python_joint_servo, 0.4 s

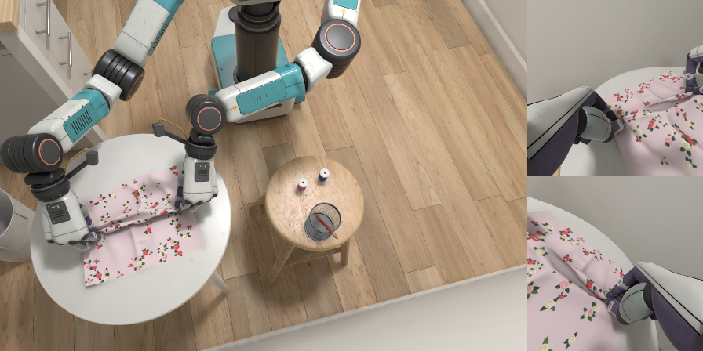R joints 60 42 10 71 43 -83 -23, 683 -534 634, 3 0 -100, 100 6 3, 0, tips 16 44 120, 24 56 121, 7 55 122, -8 29 64, -17 31 56. L joints 100 -18 -87 60 39 -62 99, 658 -333 642, 5 -45 -89, -100 -5 -3, 0, tips 23 -50 121, 16 -58 121, 7 -34 72, -8 -28 64, -17 -31 56. Torso joints 80. Camera 938 -232 1387, -38 12 -92, 23 97 3
right.servo_j([1.054, 0.731, 0.177, 1.243, 0.758, -1.452, -0.405])
right.gripper.move(0.000)
right.move_thumb(0.016, 0.044, 0.120)
right.move_index(0.024, 0.056, 0.121)
right.move_middle(0.007, 0.055, 0.122)
right.move_ring(-0.008, 0.029, 0.064)
right.move_little(-0.017, 0.031, 0.056)
left.servo_j([1.753, -0.306, -1.526, 1.041, 0.683, -1.083, 1.728])
left.gripper.move(0.000)
left.move_thumb(0.023, -0.050, 0.121)
left.move_index(0.016, -0.058, 0.121)
left.move_middle(0.007, -0.034, 0.072)
left.move_ring(-0.008, -0.028, 0.064)
left.move_little(-0.017, -0.031, 0.056)
torso.move(0.080)

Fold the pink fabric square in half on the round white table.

right.servo_j([1.054, 0.730, 0.176, 1.245, 0.758, -1.452, -0.405])
right.move_thumb(0.016, 0.052, 0.117)
right.move_index(0.023, 0.051, 0.120)
right.move_middle(0.006, 0.051, 0.120)
right.move_ring(-0.008, 0.028, 0.063)
right.move_little(-0.016, 0.030, 0.058)
left.servo_j([1.753, -0.305, -1.524, 1.040, 0.683, -1.083, 1.727])
left.move_thumb(0.020, -0.077, 0.103)
left.move_index(0.022, -0.027, 0.107)
left.move_middle(0.007, -0.033, 0.070)
left.move_ring(-0.008, -0.029, 0.063)
left.move_little(-0.017, -0.030, 0.058)
